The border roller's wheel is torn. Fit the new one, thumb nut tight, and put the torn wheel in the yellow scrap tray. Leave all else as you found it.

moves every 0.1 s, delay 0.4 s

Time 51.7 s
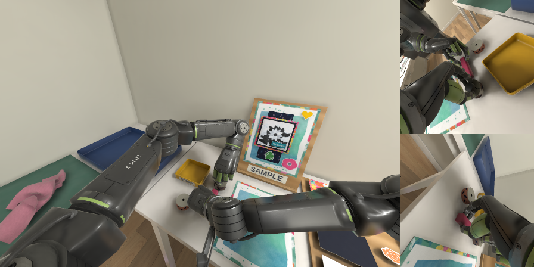C531 R504619321527587542416500554021t515527624i524562626m506562625r490543556l478542551e584552278 L521613345500600499553500585020t515472625i524438626m506438626r490460566l479461560e471555334

L500499499500460500500r500500497l500500498e471499504
L500499499500454500500t503487496i498509497r500500497l500500498
L500498499500452499500t503486496m500506498l500500498
L500499499499451499500t503485496i498510497r500499497l500499498e453499499
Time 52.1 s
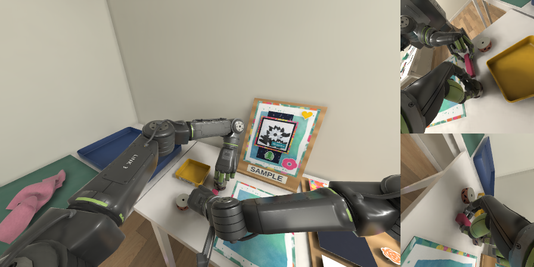C531 R504619320527587542416500554021t515527624i524562626m506562625r490543556l478542551e584552278 L521614345500600500532500595018t514471625i524438626m507437625r490460562l479461556e469556335

L500498499499451499500t503484495m500507497l500499498
L500498499500450500500t503483495i498510497
L501498499500451500500r500499499l500499499e461488491
L501498499500452499500t502484495
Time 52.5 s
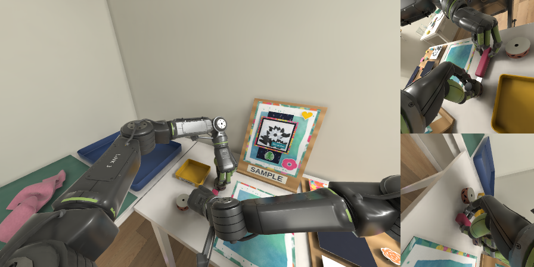C531 R505619321527587542416500554021t515527624i524562626m506562625r490543556l478542551e584553278 L521614345500600500464500593018t515471625i524438626m506437625r490460559l479461553e453556336

L501498499500456499500r499499499l500499499
L501499499500462499500e486480492
L502498498499473499500
L502495498499486499500r500498499
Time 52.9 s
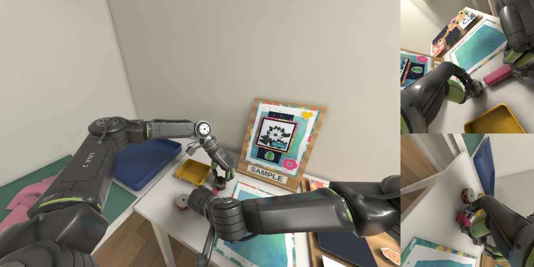C531 R505619320527587542416500554021t515527624i524562626m506562625r490543556l478542551e584552278 L521614345499600500410499544017t515470625i524438626m506438625r490459557l478459551e434552333

L501494499
L500492499
L500492499
L500493498
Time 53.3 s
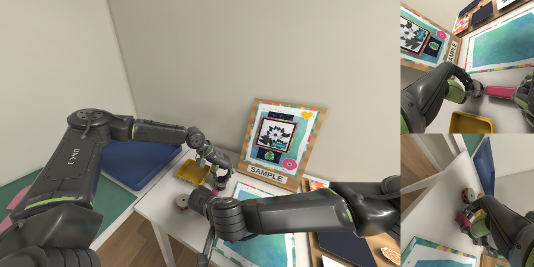C531 R505619321527587542416500554021t515527624i524562626m506562625r490543556l478542551e584553278 L521614345500600500400500499017t515470625i524438626m506438625r490458556l478458551e427544330

L500495499
Rt503524493i498486495m500492497 L501497499
L501498499
hold
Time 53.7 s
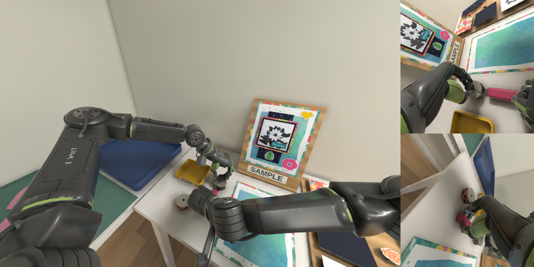C531 R505619321527587542416500554021t515527624i524562626m506562625r490543556l478542551e584552278 L521611345500600500400500495017t515470625i524438626m506438625r490457555l478458551e426543329

hold
Rt502514496i498492497m500495498 L501498506501495500500
Rt500501500i500499500m500499500 L502497514500489500500
Rt500498500i500502500m500502500 L503497522500484500500e508490500
Rt500496500i500504500m500504500 L504499528500479500500
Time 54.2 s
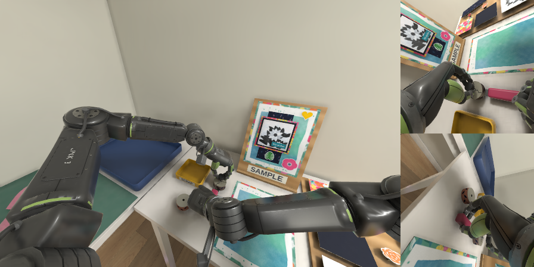C531 R505619321527587542416500554021t515527625i524562626m506562625r490543556l478542551e584552278 L521610345500600500400500495017t515470625i524438626m506438625r490457555l478458551e426543329

Rt500493500i500511500m500510500r500499502l500499501 L504504530500478500500e512500504
R501498499t500491499i500513499m500511500r500497503l500498504 L503510527500480500500e510505505
R500494499t500496500i500509500r500498506l501497504 L502515516500487500500
R501488498i500503500r500500504l501499505 L501517506
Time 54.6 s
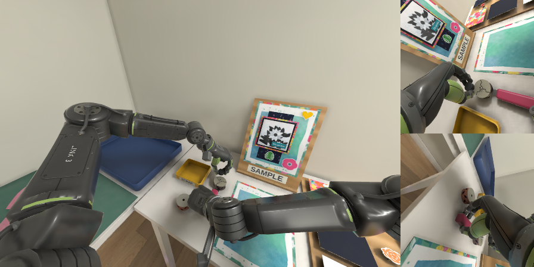C531 R505619321527587542416500554025t514524625i524563626m506564625r490543556l478542551e584552278 L522609353500600500403500477017t515470625i524438626m506438625r490457555l478458551e428540329

R506481495r500500503 L500517500501499500500
R513476490t501501500r500500502l500500503 L500515499
R524475483r500500502e526485483 L501512498i498511496m500506498
R534479478r500500502l500500502 L501507499t501488497i498509497m500504498
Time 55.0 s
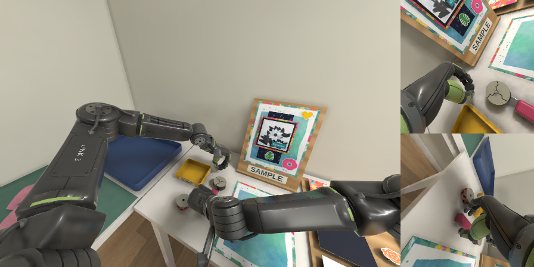C531 R505617320527587542416500554044t514517624i524576625m506575625r490540561l478539555e584552278 L523615363500600499411500454017t515470625i524438626m506438625r490457555l478458551e432541331

R539487475r500500502 L501503499t500496499i499503499m500501499
R537494474r500500502l501500501 L500500499t500501500i500499500m500499500
R531498477 Lt500503500i500497500m500497500
R525499483 Lt500505500i500495500m500495500
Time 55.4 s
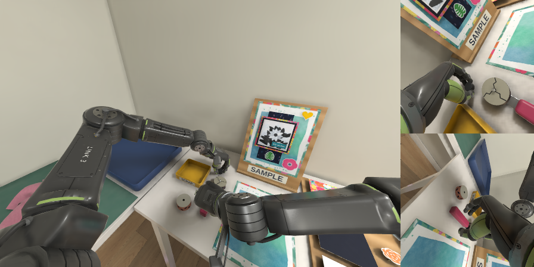C531 R513608315527587542416500554043t515518625i524575626m506575625r490541564l478539558e591545273 L524621363500600500411500454017t515470625i524438626m506438625r490457555l478458551e434544332

R514500490 L500499499t500512499i500485499m500486500r500502504l500501504
Lt500509499i500488499m500489500l500501503
Lt500505499i500493499m500494500r500502507l501502506
R500499500 Lt500501500r500501504l500500503
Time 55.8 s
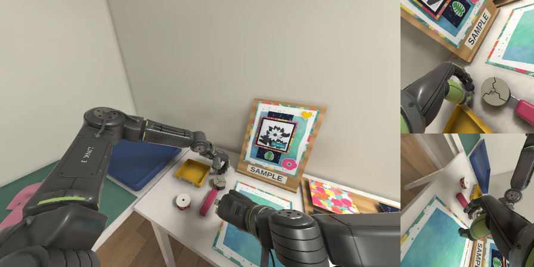C531 R527606305527587543415500553043t515518625i524575626m506575625r490541566l479539559e606543261 L523622363500600500411500454022t515473625i524436626m506435625r490457555l478458551e433544332

Li500501500r500500504l500500503
Lr500500502l500500502
L500498498t500506500i500494500m500494500r500500502
L500494498t500512500i500488500m500488500r500500502
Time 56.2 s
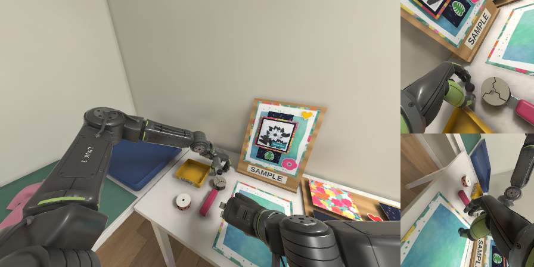C531 R529606304527587542416500554043t515518625i524575626m506575625r490541566l479539559e609543257 L523622363500600500411500454043t515482624i524424625m506424625r490459561l478460556e434545332

L500488499l501500501
L500481498r500501501
L500478494500502500500
L499478484500506500500l500501501
L497482474500511500500e489491494
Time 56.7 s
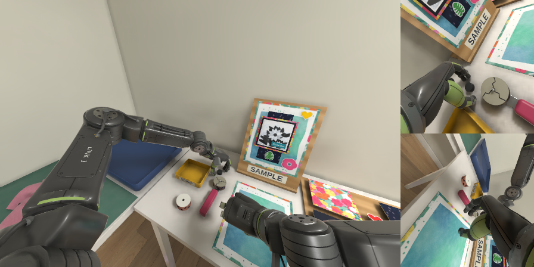C531 R530606304527587542416500554043t515518625i524575626m506575625r490541566l479539559e609543257 L523621363500600500411500454054t515487624i524419625m506419625r490459565l478460558e433544332

L496489469500513500500e489495495
L496497468500513501500
L497501474500511501500
L498501484500507500500
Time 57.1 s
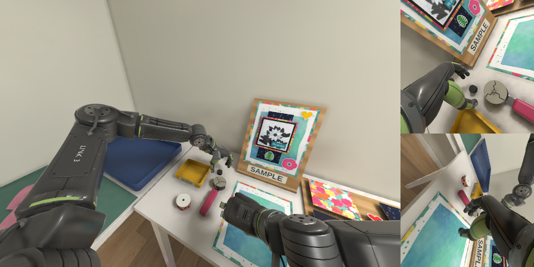C531 R530606304527587542416500554043t515518625i524575626m506575625r490541566l479539559e609543257 L523613360500600500410500457066t515494624i524413625m506413625r490460566l479461559e430541330

L500499491
L501499496500501500500
L501499499500501500500
L500499499
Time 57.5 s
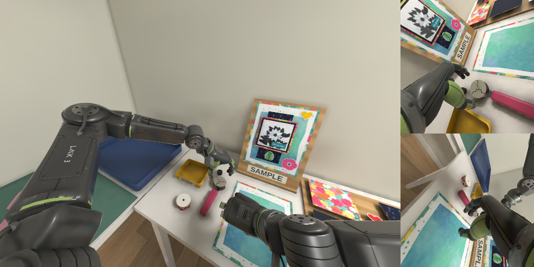C531 R530606304527587542416500554043t515518625i524575626m506575625r490541566l479539559e609543257 L521611348500600501403500475067t515494624i524413625m506413625r490460566l478461560e426541329

hold
hold
L500501499
L500504499
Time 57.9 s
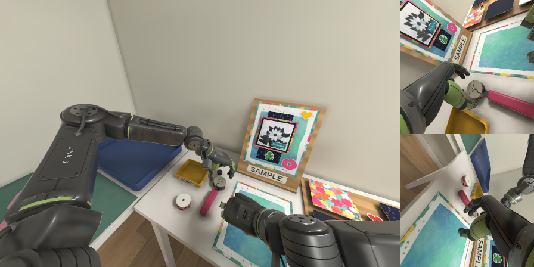C531 R530606304527587542416500554043t515518625i524575626m506575625r490541566l479539559e609543257 L521611346500600501402500478067t515494624i524413625m506413625r490460566l478461560e425541329

L500509499
L500512499t500498500i500501500
L500513499t501493500i499503500m500503500l501500499
L500512499t500498500i500501500m500500501l501500500
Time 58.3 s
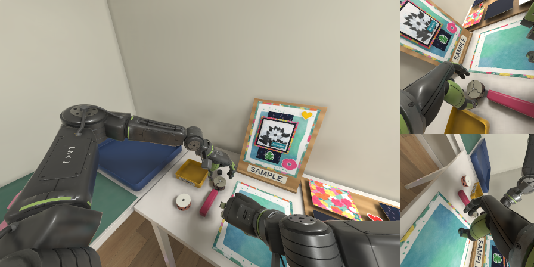C531 R530606304527587542416500554043t515518625i524575626m506575625r490541566l479539559e609543257 L521612346500600500402500478067t515494624i524413625m506413625r490460566l478461560e425541329

L500509499t500494500i500503500m500503500
L500506499t500501500i500501500m500501500
hold
Li500499500
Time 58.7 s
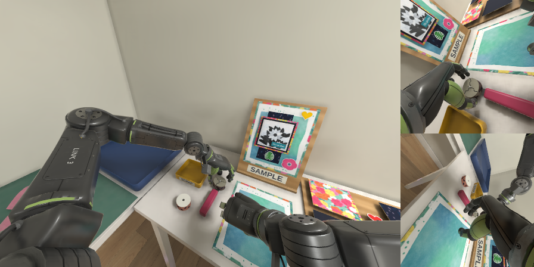C531 R530606304527587542416500554043t515518625i524575626m506575625r490541566l479539559e609543257 L521617346500600500402500478064t515492624i524414625m506413625r490460566l479461559e426544329

L501499499t500495500i500505500m500505500
hold
Li500505500m500505500
Lt500496500i500505500m500505500
Lt500501500i500501500m500505500
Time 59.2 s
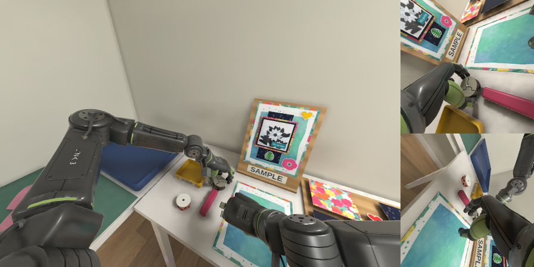C531 R530606304527587542416500554043t515518625i524575626m506575625r490541566l479539559e609543257 L521620346500600500402500478060t515491624i524416625m506415625r490460566l479461559e426545330

Lm501505500
Lt500496500i500501500m501500500
Lt500489499i500504499m500501499r500499498l500499498
Lt501485499i499506500m500503499r500500497l500500497
Lt501488499r500500497
